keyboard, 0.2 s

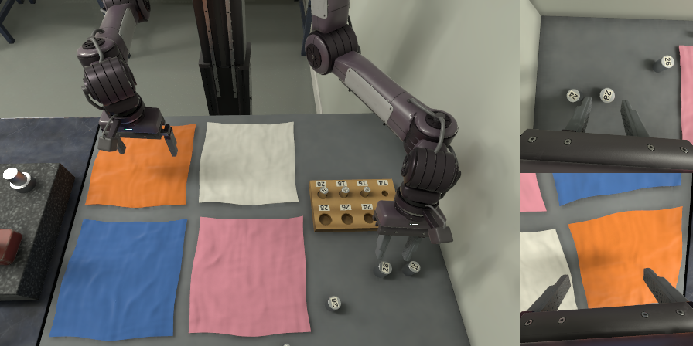R -253 603 401, 0 100 0, -100 0 5, 110. L 276 639 173, -2 91 -42, -100 0 5, 44. Base. Camera 1626, 1 87 49, 100 -1 0

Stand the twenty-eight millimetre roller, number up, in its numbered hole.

L> a2 f15 s9 z3
